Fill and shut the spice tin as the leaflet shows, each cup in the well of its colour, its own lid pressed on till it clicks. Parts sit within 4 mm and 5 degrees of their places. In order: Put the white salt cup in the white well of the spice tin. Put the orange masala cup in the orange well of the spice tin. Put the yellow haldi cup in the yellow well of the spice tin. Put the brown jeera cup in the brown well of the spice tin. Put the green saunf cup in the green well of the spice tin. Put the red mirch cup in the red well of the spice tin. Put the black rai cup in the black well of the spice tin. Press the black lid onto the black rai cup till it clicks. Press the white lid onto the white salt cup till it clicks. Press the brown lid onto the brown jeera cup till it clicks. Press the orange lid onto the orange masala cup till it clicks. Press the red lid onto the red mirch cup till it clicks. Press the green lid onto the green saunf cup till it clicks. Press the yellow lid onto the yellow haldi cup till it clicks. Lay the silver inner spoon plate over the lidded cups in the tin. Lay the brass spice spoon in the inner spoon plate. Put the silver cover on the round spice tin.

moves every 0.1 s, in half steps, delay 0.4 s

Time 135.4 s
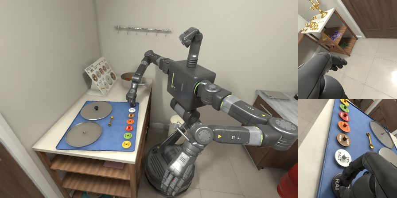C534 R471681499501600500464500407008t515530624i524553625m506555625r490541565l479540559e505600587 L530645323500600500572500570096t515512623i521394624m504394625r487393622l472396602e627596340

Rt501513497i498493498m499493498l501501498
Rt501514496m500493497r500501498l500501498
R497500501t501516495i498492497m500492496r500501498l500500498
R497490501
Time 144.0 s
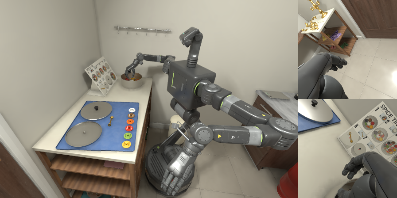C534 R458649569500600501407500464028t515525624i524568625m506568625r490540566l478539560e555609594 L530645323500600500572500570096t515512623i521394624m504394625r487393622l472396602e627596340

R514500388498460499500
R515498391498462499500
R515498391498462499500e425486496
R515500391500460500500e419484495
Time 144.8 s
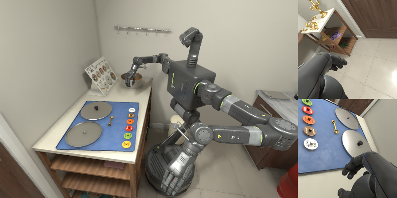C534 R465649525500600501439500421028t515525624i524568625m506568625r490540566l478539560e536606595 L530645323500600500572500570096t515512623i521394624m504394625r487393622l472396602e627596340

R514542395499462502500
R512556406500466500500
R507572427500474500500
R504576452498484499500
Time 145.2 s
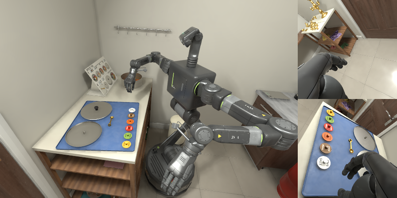C534 R468650503500600501463501407028t515525624i524568625m506568625r490540566l478539560e516601592 L530645323500600500572500570096t515512623i521394624m504394625r487393622l472396602e627596340

R502564477497492501500
R500542493
R500520500
hold
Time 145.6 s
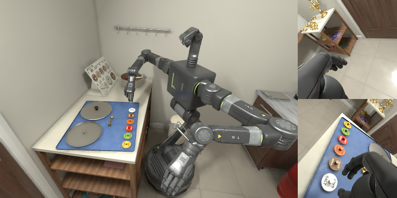C534 R471661485500600501486501401028t515525624i524568625m506568625r490540566l478539560e495597581 L530645323500600500572500570096t515512623i521394624m504394625r487393622l472396602e627596340

hold
hold
R497508501
R497518501
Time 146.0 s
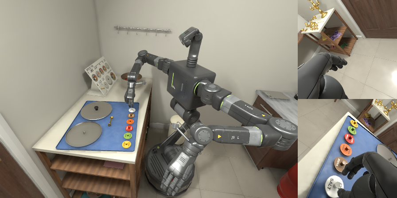C534 R471671481500600500489500401028t515525624i524568625m506568625r490540566l478539560e490598577 L530645323500600500572500570096t515512623i521394624m504394625r487393622l472396602e627596340

R499536502
R499546502
R499542502
R497528501
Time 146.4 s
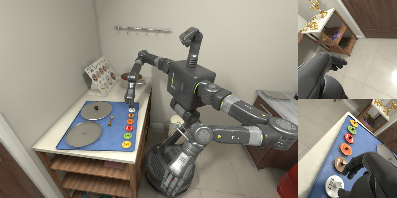C534 R471672481500600500489500401028t515525624i524568625m506568625r490540566l478539560e490598577 L530645323500600500572500570096t515512623i521394624m504394625r487393622l472396602e627596340

hold
R500504500
hold
Ri500497500m500497500
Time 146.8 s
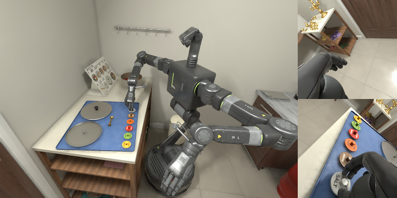C534 R471680482500600500489500401028t515525624i524568625m506568625r490540566l478539560e488600575 L530645323500600500572500570096t515512623i521394624m504394625r487393622l472396602e627596340

Rt500501500i500495500m500495500
Rm500495500
Rt500501500i500494500m500495500
Ri500494500m500495500
Ri500494500m500495500
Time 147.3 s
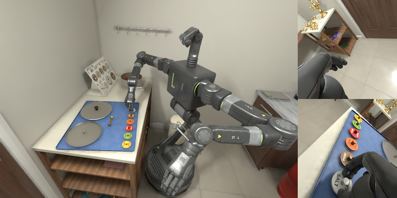C534 R471680481500600500489500401028t515525624i524568625m506568625r490540566l478539560e487601575 L530645323500600500572500570096t515512623i521394624m504394625r487393622l472396602e627596340

Ri500493500m500495500
Ri499493500m500495500
Ri499492499m500495500
Ri500494499m500495500
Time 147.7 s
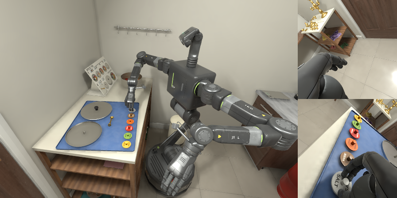C534 R471680481500600500489500401022t515524625i524563626m506561625r490540566l478539560e487601575 L530645323500600500572500570096t515512623i521394624m504394625r487393622l472396602e627596340

Rt500506499i500497499m500498499
Rt501512498i499495498m500497498r500501498l501501498
Rt501518495i498493497m500495496r500500497
Rt501516496i498493497m499494497r500500497l501500497
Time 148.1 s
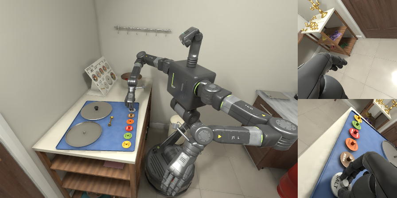C534 R471680481500600500489500401014t515525624i524555626m506555626r490540566l478539560e487601575 L530645323500600500572500570096t515512623i521394624m504394625r487393622l472396602e627596340

Rt501515496i498491497m499493497r500500497l500500498
Rr500500497l500500498
Rt502515496i497491497r500500497l500500498
Rt502515495r500500497l501501498
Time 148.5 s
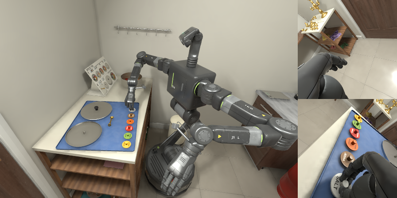C534 R471680481500600500489500401007t515530624i524552625m506552624r490540565l479539558e487601575 L530645323500600500572500570096t515512623i521394624m504394625r487393622l472396602e627596340

hold
Ri498491496r500501497l500501498
R497494501
R497484501
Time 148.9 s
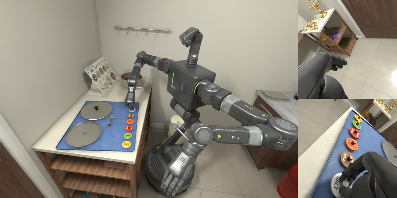C534 R471680481500600500489500401004t515532624i524550625m506550624r490540561l479540555e487601575 L530645323500600500572500570096t515512623i521394624m504394625r487393622l472396602e627596340

R497460501r499501499l500501498
R499432502
R499410509
R496396519500502500500r500501499
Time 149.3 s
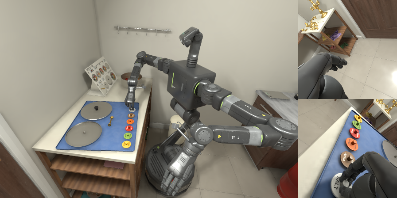C534 R471680482500600500489500401004t515532624i524551625m506550624r490541558l479541553e487601575 L530645323500600500572500570096t515512623i521394624m504394625r487393622l472396602e627596340

R493398539501504498500
R491406559501508498500
R490426581501510498500
R488448599500512500500e597522546
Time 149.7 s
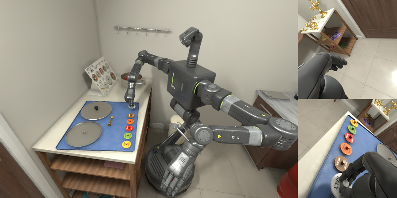C534 R471669482500600500489500401004t515532624i524551625m506550624r490542557l478542551e491598578 L530645323500600500572500570096t515512623i521394624m504394625r487393622l472396602e627596340

R485468609500514500500e602530542
R485486613499514497500e600534535
R484496615501514498500e591532524
R482502617501514498500e582530515
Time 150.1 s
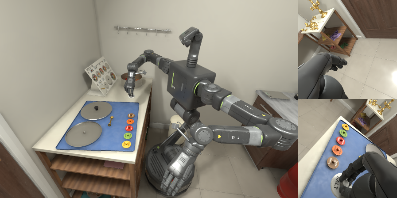C534 R470650493500600500484500401004t515532624i524551625m506550624r490542556l478542551e504598587 L530645323500600500572500570096t515512623i521394624m504394625r487393622l472396602e627596340

R484500615501514498500e575526511
R485500613501514498500e564520506
R484500615503514499500e552518502
R484502615503514499500e548516501
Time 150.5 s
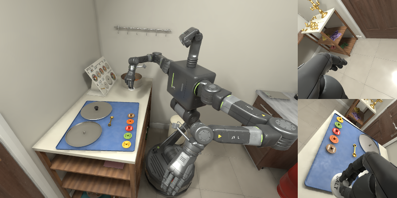C534 R467646515500600499475499403004t515532624i524551625m506550624r490542556l478542551e524604594 L530645323500600500572500570096t515512623i521394624m504394625r487393622l472396602e627596340

R484500615501514498500e534512499
R483500612500514500500e527506499
R483500612502514501500e520504499
R485500613503514499500e513504499
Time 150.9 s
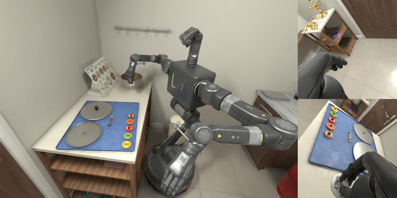C534 R465646534500600499467499406004t515532624i524551625m506550624r490542556l478542551e537609595 L530645323500600500572500570096t515512623i521394624m504394625r487393622l472396602e627596340

R486498612501514498500e503502499
R483498612501514498500
R483500612503514499500
R483502612503514499500i497490496r500501500
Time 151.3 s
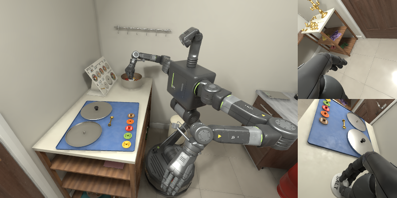C534 R462646560500600499457499410004t515532624i524551625m506550624r490542556l478542551e543610595 L530645323500600500572500570096t515512623i521394624m504394625r487393622l472396602e627596340

R486510605502514501500
R487520593502512501500
R491528569503508499500
R493530539
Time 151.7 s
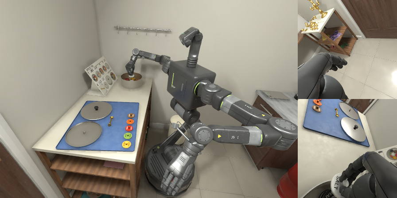C534 R459646583500600499449500414004t515532624i524551625m506550624r490542556l478542551e542610595 L530645323500600500572500570096t515512623i521394624m504394625r487393622l472396602e627596340

R495522514503502499500
R496510502
hold
R499498497
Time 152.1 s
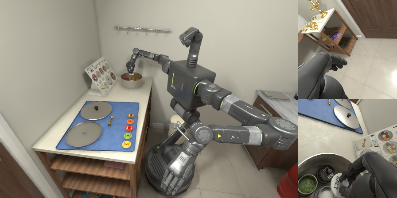C534 R457649601500600499442499418003t515532624i524550625m506550624r490543556l478542551e538609595 L530645323500600500572500570096t515512623i521394624m504394625r487393622l472396602e627596340

hold
R499500497
R498508496
R498520496
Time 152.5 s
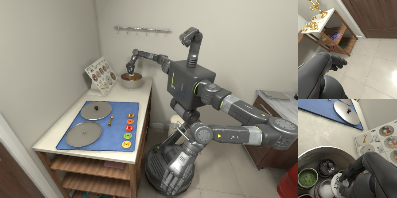C534 R457653604500600500441500419003t515532624i524550625m506550624r490543556l478542551e537609595 L530645323500600500572500570096t515512623i521394624m504394625r487393622l472396602e627596340

R498540496e502518497
R499560497
R499570497
R498572499
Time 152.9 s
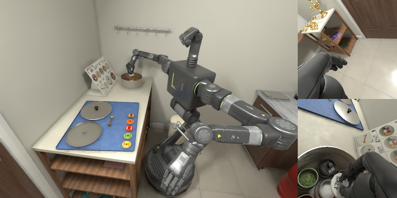C534 R457654604500600500441500419003t515532624i524550625m506550624r490543556l478542551e537609595 L530645323500600500572500570096t515512623i521394624m504394625r487393622l472396602e627596340

R498556499i496489495m500495498
R498540499
R499528497
R501526498500500500500
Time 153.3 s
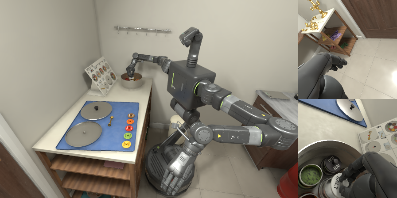C534 R457664604500600500441500419003t515532624i524550625m506550624r490543556l478542551e537612595 L530645323500600500572500570096t515512623i521394624m504394625r487393622l472396602e627596340

R500526500t502517495i498493497m500495497
hold
hold
hold
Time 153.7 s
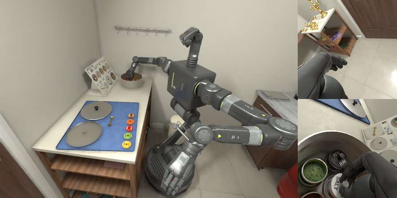C534 R456672604499600500441500419004t515531624i523549625m506549624r490543556l478542551e536614594 L530645323500600500572500570096t515512623i521394624m504394625r487393622l472396602e627596340

hold
R502518501
R502510501
R502504501
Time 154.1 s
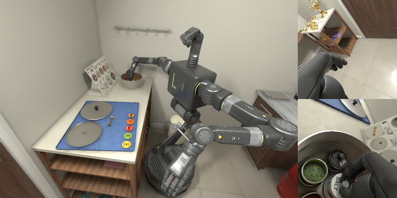C534 R456672603499600500441500419004t515530624i524549625m506549624r490543556l478542551e535614594 L531646323500600500572500570096t515512623i521394624m504394625r487393622l472396602e627596340

R502498501t501513497i498495498m499496498
R500496500t500504499i499498499m500498499
Rt500499500i500500499m500500499
Rt500498500i500500499m500501500
Rt500498500i500501500m500502500
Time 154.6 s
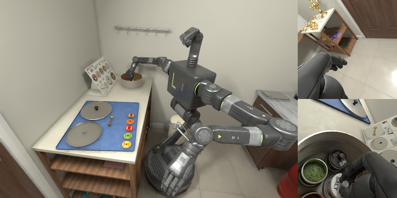C534 R456672603500600500441500419004t515530624i524549625m506550624r490543556l478542551e536614594 L530645323500600500572500570096t515512623i521394624m504394625r487393622l472396602e627596340

Rt500497500i500502500m500503500
Rt500494500i500507500m500508500r500499501l500499501
Rt500494500i501516500m500516500r500500503
Rt500497500i500514500m500512500r500499504l501498505
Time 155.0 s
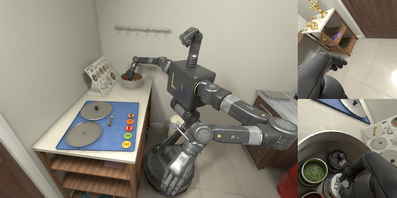C534 R456672604500600500441500419006t515529624i524551625m506551624r490543556l478542551e536614594 L530645323500600500572500570096t515512623i521394624m504394625r487393622l472396602e627596340

Rt501501501i500508501m500507501r500497505l500499503
Rt501504501m500501501r500497504l500499503
R500498500r500498504l500499504
R502498501t500503500r500500502
